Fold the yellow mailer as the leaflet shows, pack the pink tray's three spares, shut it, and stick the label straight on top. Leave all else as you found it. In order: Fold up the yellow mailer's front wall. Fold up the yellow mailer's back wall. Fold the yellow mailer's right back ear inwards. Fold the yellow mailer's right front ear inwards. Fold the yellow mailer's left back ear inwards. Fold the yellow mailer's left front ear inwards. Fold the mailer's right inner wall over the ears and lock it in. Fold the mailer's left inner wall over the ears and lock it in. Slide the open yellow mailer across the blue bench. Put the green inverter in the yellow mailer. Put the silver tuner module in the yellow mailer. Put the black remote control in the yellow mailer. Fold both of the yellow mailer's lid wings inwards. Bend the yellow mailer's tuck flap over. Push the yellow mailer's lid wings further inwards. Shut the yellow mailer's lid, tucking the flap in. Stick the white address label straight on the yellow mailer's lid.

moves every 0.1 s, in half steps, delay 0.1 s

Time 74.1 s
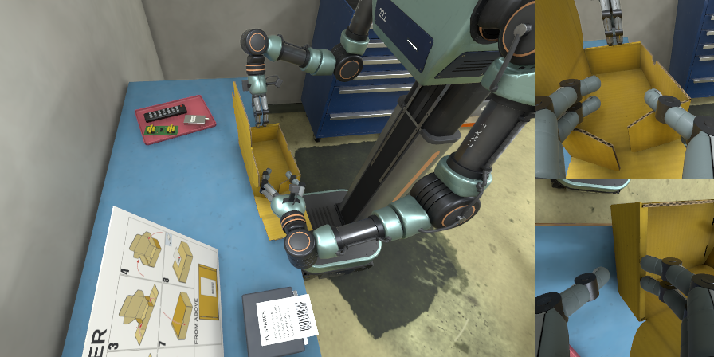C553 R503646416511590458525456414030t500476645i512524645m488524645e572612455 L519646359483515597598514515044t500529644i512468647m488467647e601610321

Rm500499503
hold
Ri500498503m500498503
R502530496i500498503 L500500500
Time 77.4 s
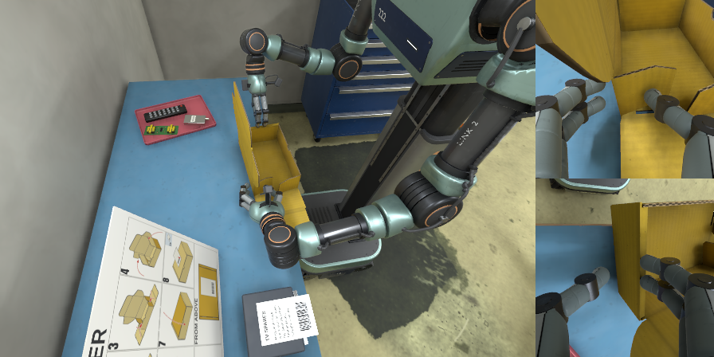C553 R503646416511590457525456414030t500476645i512523647m488523647e572612455 L503654354476541588597514520039t500529645i512473647m488472647e592610320

L479490530497532561500
Ri500501502m500501501 L479492522499530560500
L480492520501530563500
L482494516502528558500
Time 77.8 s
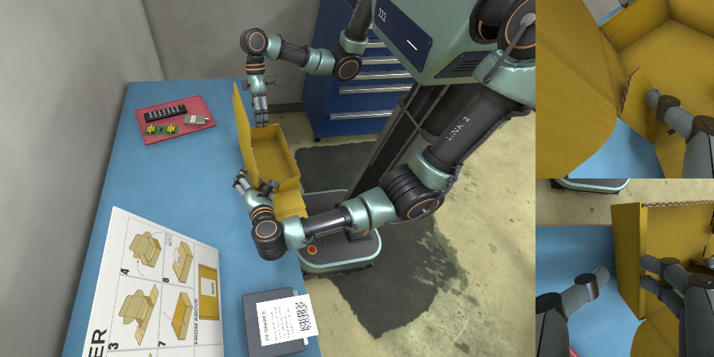C553 R503646416511590457525456414030t500476645i512523647m488523647e572612455 L499652360481531593582557498040t500530645i512473647m488472647e584609324

L487496506503516535500
L497498500502502506500
L509504491499486471500
Ri500499501 L517508483495474442500
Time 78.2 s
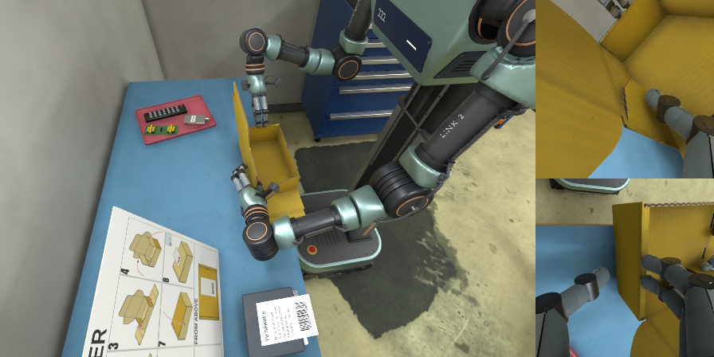C553 R503646416512590457525456414031t500476645i512524647m488524647e572612455 L498651362483527595571570493040t500530645i512472647m488472647e579608325

L521508475499466430500t500499501
Rm500499500 L521510468502464430500
L522512452504466436500t500499500
Ri500498501 L526508440504468443500
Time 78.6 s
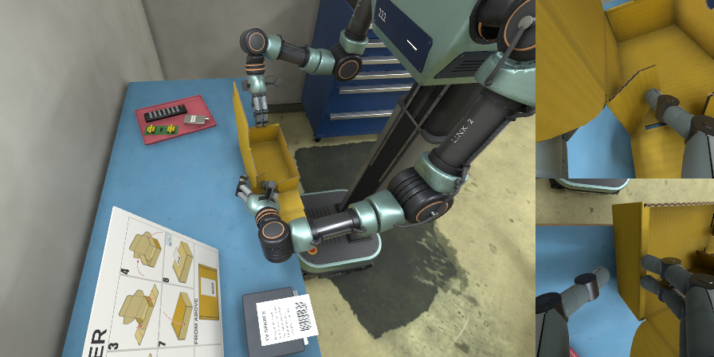C553 R503646416511590457525456414031t500476645i512524647m488524647e572612455 L502653356477538589595527513040t500529646i512472647m488472647e589610323

L533492432503476459500
L541470434503488476500
Rm500499501 L546454440
L546448450500498497500
